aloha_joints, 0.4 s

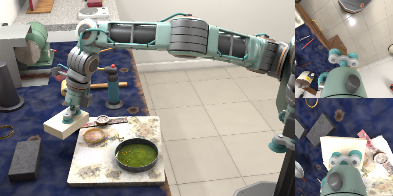R joints 115 11 -77 71 -70 -13 -105, 566 -624 94, 29 -15 -94, -91 -35 -23, 0. L joints 147 -15 36 65 39 -77 0, 555 -22 271, 0 0 -100, 0 100 0, 40. Torso joints 523. Camera 1065 35 666, -68 -50 -53, -59 80 0
[2.565, -0.265, 0.622, 1.135, 0.675, -1.345, -0.005, 1.00, 2.002, 0.191, -1.339, 1.236, -1.221, -0.221, -1.828, 0.00, 0.523]

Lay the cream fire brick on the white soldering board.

[2.566, -0.262, 0.624, 1.138, 0.676, -1.343, -0.005, 1.00, 2.063, 0.098, -1.235, 1.381, -1.197, -0.211, -2.156, 0.00, 0.523]
